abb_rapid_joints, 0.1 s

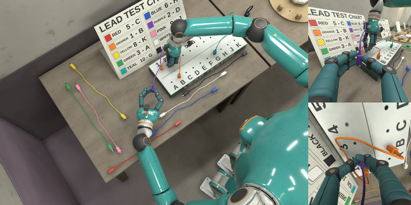R joints 92 39 -73 59 93 -76 -110, 617 -116 79, 3 17 -99, -85 53 7, 0, tips 0 -8 144, 12 -2 143, -12 13 148. L joints 36 33 -15 97 93 -41 37, 566 69 143, 48 -86 -16, -87 -49 0, 9, tips 0 13 144, 12 -12 147, -12 -13 146. Torso joints 455. Base. Camera 267 413 1351, 21 -24 -95, -77 -63 0
T_ROB_R: MoveAbsJ [91.5,38.7,-72.9,58.7,93.2,-76.3,-109.9], vmax, fine, tool0;
T_ROB_R: g_MoveTo 0.0;
T_ROB_R: Set_thumb [0.0,-8.5,144.3];
T_ROB_R: Set_index [11.5,-2.0,142.7];
T_ROB_R: Set_middle [-11.5,13.4,148.0];
T_ROB_L: MoveAbsJ [35.7,33.4,-15.3,96.9,93.1,-41.1,36.9], vmax, fine, tool0;
T_ROB_L: g_MoveTo 8.8;
T_ROB_L: Set_thumb [0.0,13.1,144.4];
T_ROB_L: Set_index [11.5,-12.4,146.7];
T_ROB_L: Set_middle [-11.5,-13.1,146.2];
Set_torso [455.2];
Set_base [0.0,0.0,0.0];

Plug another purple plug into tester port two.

T_ROB_R: MoveAbsJ [91.2,38.5,-73.0,58.4,92.8,-76.0,-110.0], vmax, fine, tool0;
T_ROB_R: Set_thumb [0.0,9.9,134.5];
T_ROB_R: Set_index [11.5,-9.0,138.9];
T_ROB_R: Set_middle [-11.5,-9.7,138.0];
T_ROB_L: MoveAbsJ [35.8,33.4,-15.3,96.9,93.1,-41.1,37.0], vmax, fine, tool0;
T_ROB_L: g_MoveTo 0.0;
T_ROB_L: Set_thumb [0.0,4.0,140.3];
T_ROB_L: Set_index [11.5,-2.6,142.7];
T_ROB_L: Set_middle [-11.5,-7.4,144.1];
Set_base [0.0,-0.1,0.0];
